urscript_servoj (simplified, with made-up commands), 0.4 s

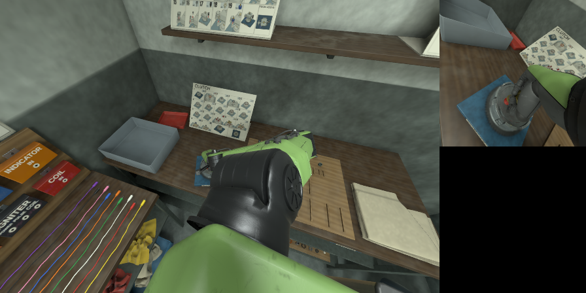R joints -40 54 123 -66 87, 299 -407 94, 2 -2 -100, 71 -71 3, 0, tips 18 36 106, 18 56 108, 6 44 63, -10 42 56. Torso joints 869. Base. Head -66 52. Camera 81 -69 767, 25 -56 -79, -91 -41 0
servoj([-0.6902, 0.9417, 2.1459, -1.1503, 1.5200])
rq_move(255)
set_thumb([0.018, 0.036, 0.106])
set_index([0.018, 0.056, 0.108])
set_middle([0.006, 0.044, 0.063])
set_ring([-0.010, 0.042, 0.056])
set_torso([0.869])
set_base([0.000, 0.000, 0.0000])
set_head([-1.1527, 0.9090])

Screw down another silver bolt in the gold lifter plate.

servoj([-0.6298, 0.8755, 2.1534, -1.2759, 1.5264])
rq_move(252)
set_thumb([0.018, 0.034, 0.106])
set_index([0.019, 0.058, 0.108])
